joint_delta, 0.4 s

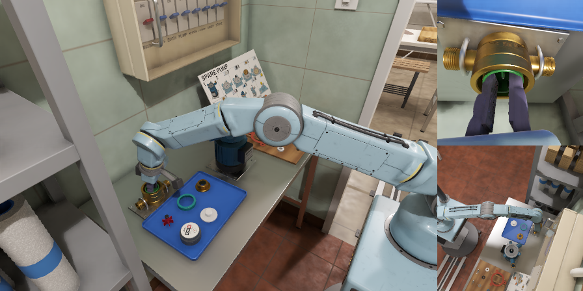R joints -21 67 7 46 -25 64 -14, 742 292 56, 19 9 -98, -39 92 0, 15. Torso joints 501. Camera 225 606 625, 50 -64 -59, -80 -60 -3

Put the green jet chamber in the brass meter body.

R500508500502502488505503
